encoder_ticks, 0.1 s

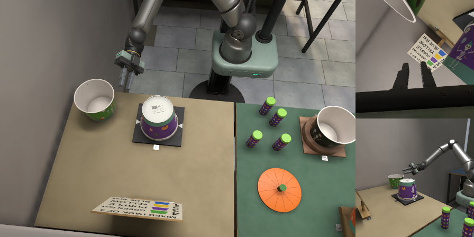R joints -66 -45 -126 112 -95 -42 -12, 398 -470 190, 99 -7 -13, -4 71 -71, 22. Torso joints 452. Base. Camera 925 -237 1011, -44 -2 -90, -8 100 2
1298,1540,611,3325,972,1569,1911,22,452,0,0,2048

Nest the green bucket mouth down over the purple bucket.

1288,1553,624,3317,1001,1665,2099,22,452,0,0,2048
